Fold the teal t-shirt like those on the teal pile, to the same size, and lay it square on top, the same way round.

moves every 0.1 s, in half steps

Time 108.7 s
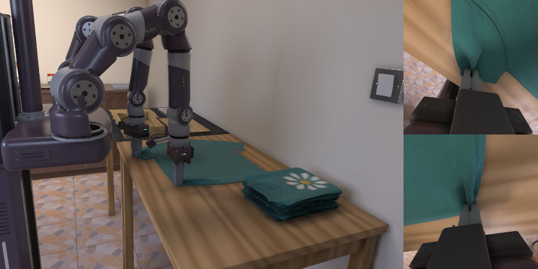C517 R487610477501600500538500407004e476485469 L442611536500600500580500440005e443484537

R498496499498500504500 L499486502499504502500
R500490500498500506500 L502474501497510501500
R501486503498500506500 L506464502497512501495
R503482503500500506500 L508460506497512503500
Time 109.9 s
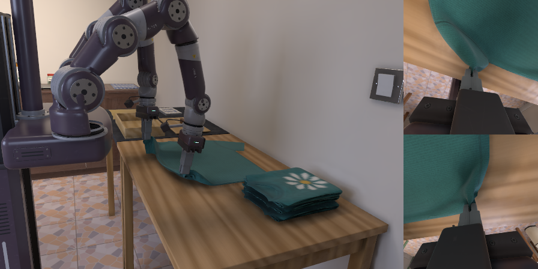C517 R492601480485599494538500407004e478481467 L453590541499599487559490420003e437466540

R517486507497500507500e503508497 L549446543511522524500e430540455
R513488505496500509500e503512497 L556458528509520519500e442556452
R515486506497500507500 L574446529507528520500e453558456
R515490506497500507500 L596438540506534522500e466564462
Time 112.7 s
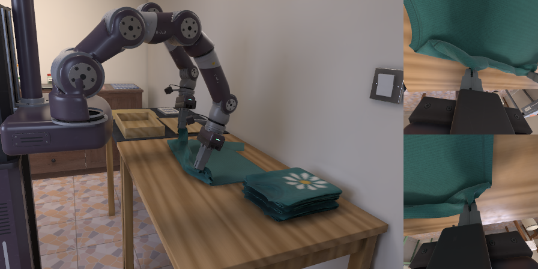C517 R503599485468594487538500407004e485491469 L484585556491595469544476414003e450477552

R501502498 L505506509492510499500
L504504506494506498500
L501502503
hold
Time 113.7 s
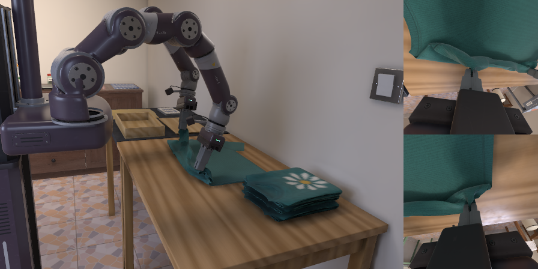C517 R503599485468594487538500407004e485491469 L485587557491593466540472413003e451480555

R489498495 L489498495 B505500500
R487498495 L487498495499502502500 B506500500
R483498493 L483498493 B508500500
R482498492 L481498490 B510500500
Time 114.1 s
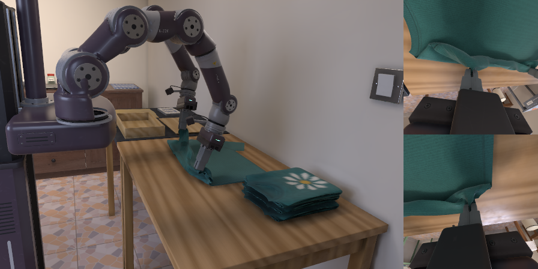C517 R503599485469594487538500407004e487490470 L485587557490593465539472413003e453479555

R478498491 L479498489 B511500500
R476498490 L478500491 B512500500
R474498489 L474498489 B513500500
R472498488 L472496488 B514500500
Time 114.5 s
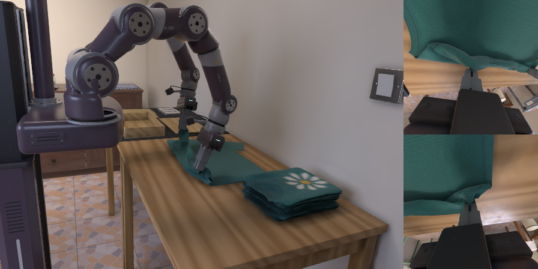C517 R503599485469594487538500407004e490488472 L485587557490593466539472412003e456476557

R472498488 L471498488 B515500500
R471498488 L471498488 B515500500
R471498488 L471498488 B516500500
R471498488 L469498487 B516500500
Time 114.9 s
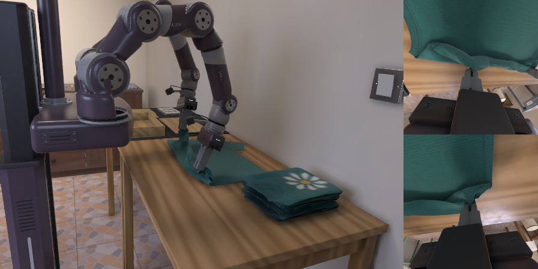C517 R504599486469594488538500407004e494485474 L485587557490593465539472413003e460473559

R469498485 L469498487 B516500500
R469498485 L469498487 B516500500
R471498488 L471498488 B516500500
R472498490 L472498488 B515500500
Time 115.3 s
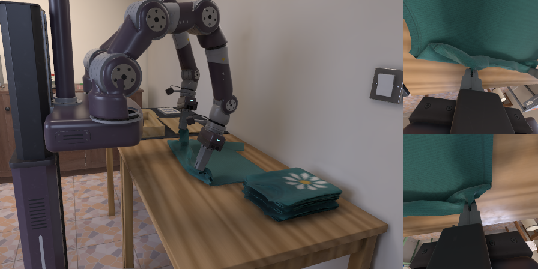C517 R504599485469594487538500407004e498483476 L485587557490593466539472413003e464471561

R472498488 L472498488 B514500500
R472498488 L472498488 B513500500
R476498490 L476498490 B512500500
R480498491 L478498491 B511500500
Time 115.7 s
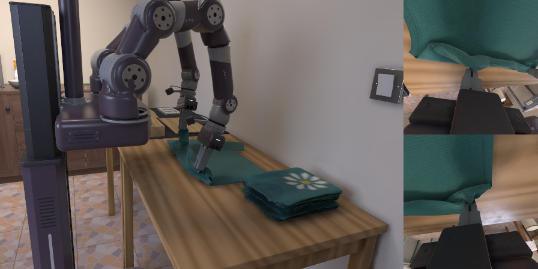C517 R504599486469594487538500407004e501481478 L485587557490593465539472413003e468469563

R481498490 L482498492 B510500500
R484498491 L483498493 B509500500
R487498495 L486498492 B507500500
R489498495 L490498493 B505500500
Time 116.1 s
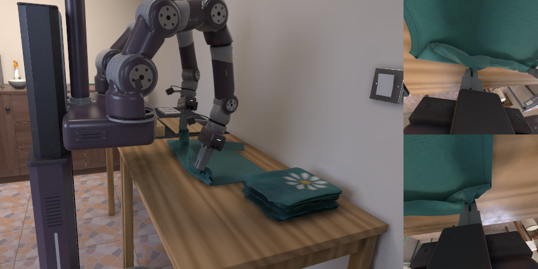C517 R504599486468594487538500407004e504480479 L485587557490593465540472413003e471468564

R491498496 L493498497 B504500500
L494498498
R498500499
hold
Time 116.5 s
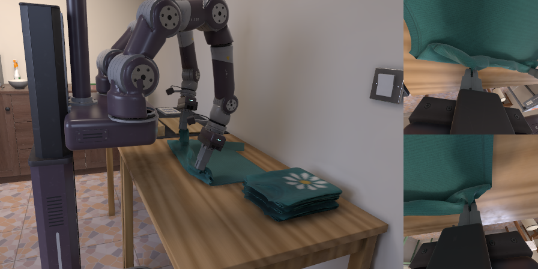C517 R504599486468594487538500407004e504480479 L485587558490593465540472413003e471468565

hold
hold
R502500501498500504500 L504504502497504501500
R504502502498500506500 L508508506496508500500
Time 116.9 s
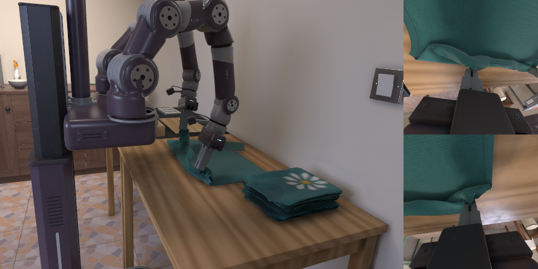C517 R504600486467593487538500407004e505480480 L486587558488593464538471412003e472469565

R504502500497500507500 L514512508493510501500
R506502500496500509500 L518512510493512501500
R506504502495500511500 L518516510491514501500
R506504502496500509500 L518518508491514501500
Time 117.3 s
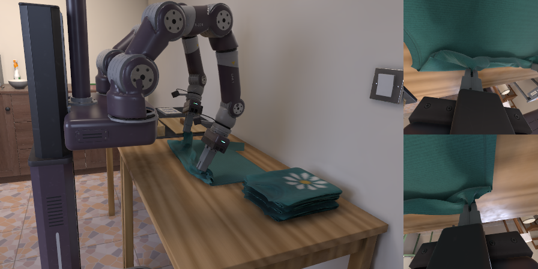C517 R506601486460590484538500407004e508484481 L490591560484590460530466411003e476474568

R506506500498500510500 L518520510491516501500
R506506500497500512500 L519522510489516500500
R507506503495500511500 L518524510489514500500
R506506502495500511500 L516524509491514501500
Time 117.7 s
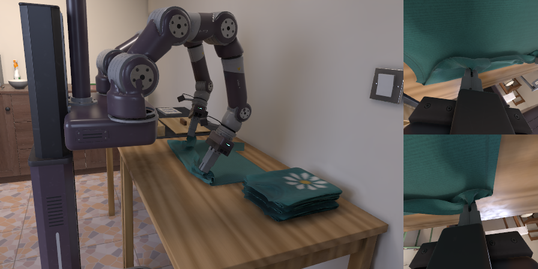C517 R508602487452586481538500407004e511489482 L494596563478586455520459411003e480483571

R504506502495500511500 L514522508491514501500
R504506500496500509500 L512522507491512501500
R503506499497500507500 L508520506492510499500
R502504501498500506500 L505518504494508498500
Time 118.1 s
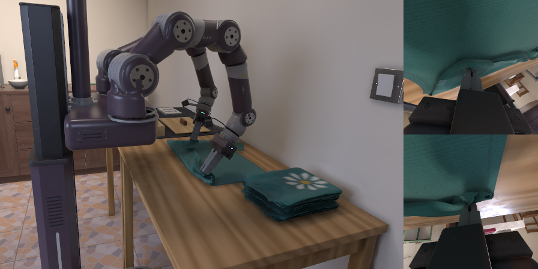C517 R508603487447582479538500407004e514494483 L497601565473583452513453412003e484492574

R500502500 L502510501496506498500
hold
hold
hold
hold
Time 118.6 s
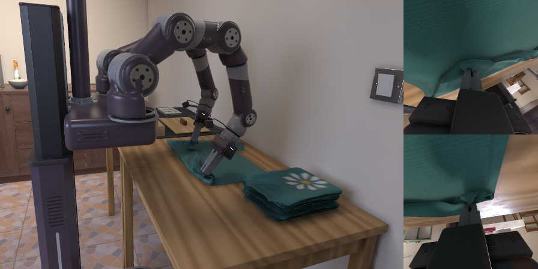C517 R509604488446581478538500407004e515495483 L497602565473583451510452413003e484494574

R497496497 L493486497502496501500
R496492494502500496500 L484476496503494499500
R493490491502500494500 L479468493503494499500
R491490490503500493500 L473466491504492502500
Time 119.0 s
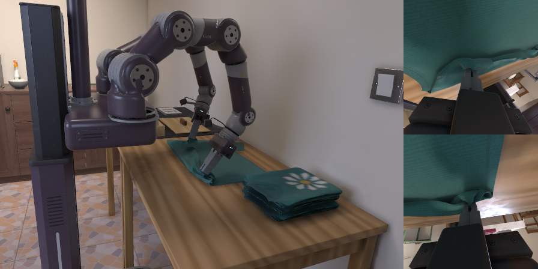C517 R508603487447582479537500407004e514493482 L495599564475584451513453413003e482489574

R489492489503500493500 L470466489504490502500
R488492488503500493500 L468466489504490502500
R485492489504500491500 L462466486504490502500
R484492487504500491500 L457466484504490502500
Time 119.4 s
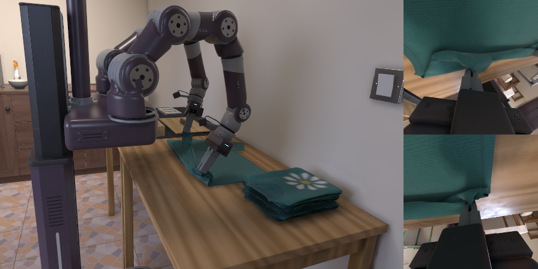C517 R506601485452586481537500407004e511488481 L489592562478585452520456412003e476479572

R480494485505500489500 L451468482505490504500
R478496484505500489500 L448470478503490508500
R477498484505500489500 L445472477503488508500
R477498484505500487500 L440478477505488509500
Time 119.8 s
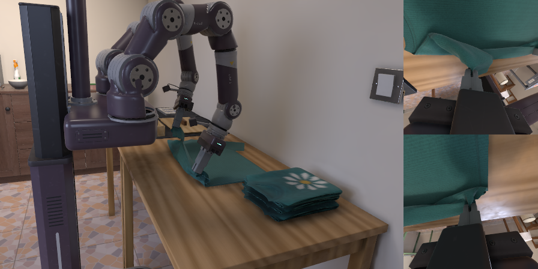C517 R501601481460591485537501407004e507483478 L476585557479586453530460413003e470470570

R478498484504500486500 L440486477505490509500
R478500486503498488500 L444494479503492508500
R479506487505498489500 L448498480504494506500
R481508488505500489500 L448498480504494506500
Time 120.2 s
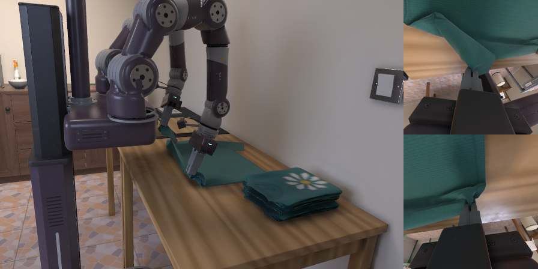C517 R497601479469594487538500407004e503480477 L466583553478586454537464414003e465466569

R481508488504500491500 L452500480505494504500
R483510489504500491500 L456502481505496504500
R486510492503500493500 L463504484503496503500
R490508493502500494500 L471504488503496503500e487504499
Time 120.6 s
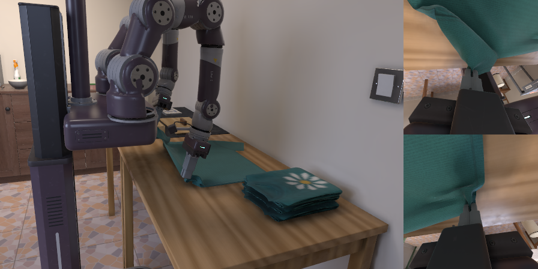C517 R493604476476597491538500407004e501480477 L455584549478587456542468415003e463465570

R493504495502500496500e501500503 L482502492
L493498497e494500498
L498498499
hold
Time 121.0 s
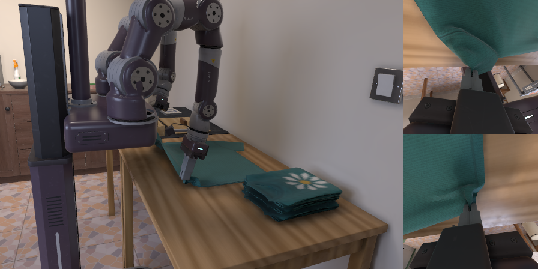C517 R492605476477597491538500407004e500480477 L453584548477587457543469415003e461465569

hold
hold
hold
L496500498
hold
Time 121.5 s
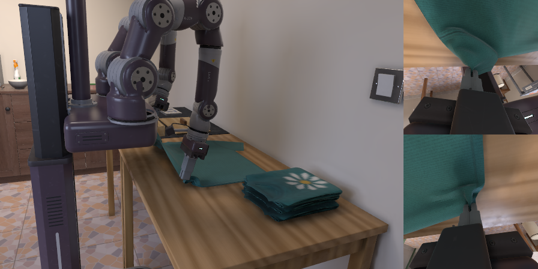C517 R492605476477597491538501407004e500480477 L452585548477587457543469415003e461465569

hold
hold
R503496499499500502500 L510500502498502499500
R507494503498500506500 L521504507498504499500
R511494505497500507500 L526506511498506499500
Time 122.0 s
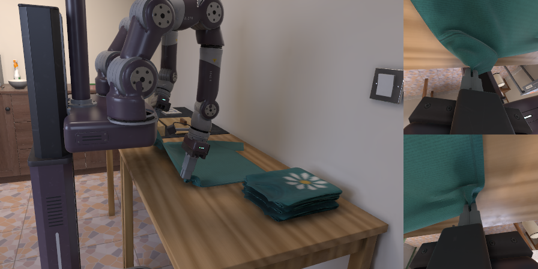C517 R493604476475596491538501407004e501480477 L455585549477587456541468415003e463466569

R512494503497500507500 L529506512496508498500
R512494503496500509500 L535508515495508496500
R513496505495500511500 L537512516495508496500
R515496506495500511500 L539514514495510496500
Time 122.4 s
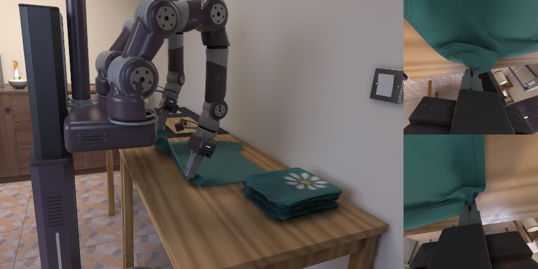C517 R496603478468594488538500407004e504481477 L462587552475586455535465413003e467470571

R517498507495500511500 L543514516495510496500
R518500508495500511500 L544516519495510496500
R518500508495500511500 L545520517493510495500
R518500508495500513500 L547522518493510495500
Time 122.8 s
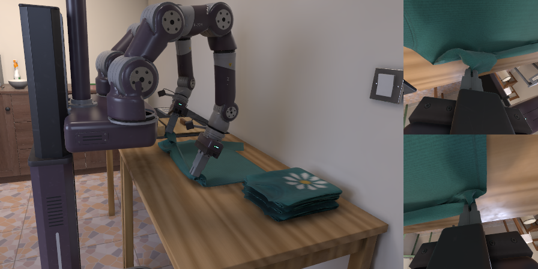C517 R500603480460590484538500407004e508484479 L472591557473584453527460413003e473476572

R518502508495500513500 L545522517493510495500
R516504504495500511500 L541520515493510495500
R514502504496500509500 L538518514493510495500
R511502505496500509500 L534516512495510496500
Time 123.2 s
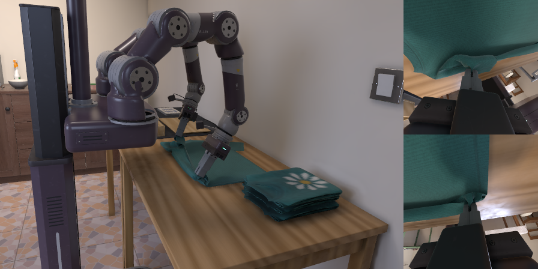C517 R504603481452586480537500407004e512489480 L482596560472582451519454413003e478484574

R511504505496500509500 L532516511495508496500
R511504505499500508500 L528514510495506496500
R509502504499500508500 L525512508497506497500
R506502502497500507500 L521510507497506497500
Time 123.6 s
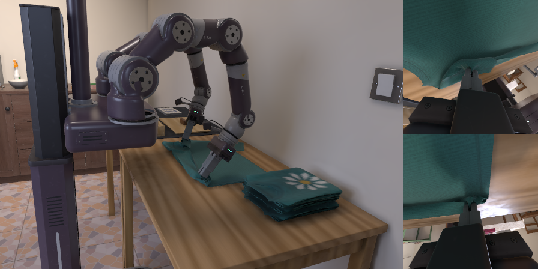C517 R507604483446582479538500407004e515494481 L489600563471581450513451414003e481490575

R504502500498500506500 L516508504496506498500
L507504503
R500500500
hold
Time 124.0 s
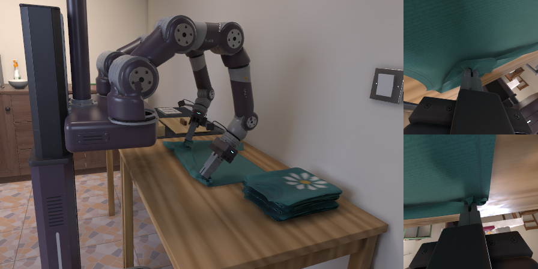C517 R508605483444580478537500407004e516496481 L491601564470580449510450414003e482493575

hold
hold
hold
hold
L504500502
